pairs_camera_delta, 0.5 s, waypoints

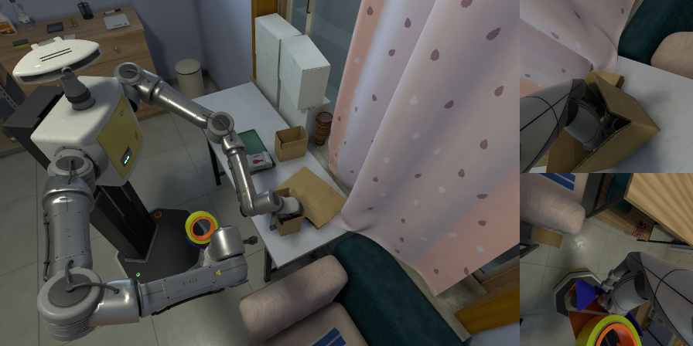R -154 252 919, -32 -16 93, -20 97 10, 0, tips 17 42 133, 24 56 136, 6 56 134, -11 54 131. L 114 179 1194, -10 40 91, -96 19 -19, 11, tips 16 -32 133, 17 -69 134, 7 -48 68, -11 -47 60. Base. Camera 1881, 0 -61 -79

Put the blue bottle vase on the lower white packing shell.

R: position x=+0 y=-1 z=+0 rotation rx=+0.1 ry=+0.0 rz=+0.0 thumb thumb_x=-7 thumb_y=+35 thumb_z=-19 index index_x=-4 index_y=-22 index_z=-11 middle middle_x=+0 middle_y=-4 middle_z=-2 ring ring_x=+0 ring_y=-6 ring_z=-3 | L: position x=+0 y=-39 z=-55 rotation rx=-4.1 ry=+1.1 rz=-1.4 grip=-3 thumb thumb_x=+0 thumb_y=-1 thumb_z=+1 index index_x=+0 index_y=-1 index_z=+1 middle middle_x=+0 middle_y=+1 middle_z=+9 ring ring_x=+0 ring_y=+3 ring_z=+9
